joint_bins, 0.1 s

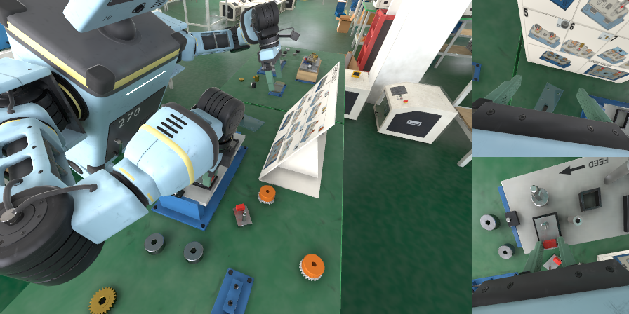R joints 120 36 -82 112 -78 100 -103, 430 -135 113, -17 0 -99, -1 100 0, 29. L joints 108 63 -51 121 -97 105 53, 481 320 196, 31 0 -95, 1 -100 0, 110. Torso joints 348. Base. Camera 615 -452 533, -25 68 -69, 93 36 2

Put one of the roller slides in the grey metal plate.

129 126 130 121 125 130 110 75 128 128 128 127 128 128 128 255 128 128 128 128
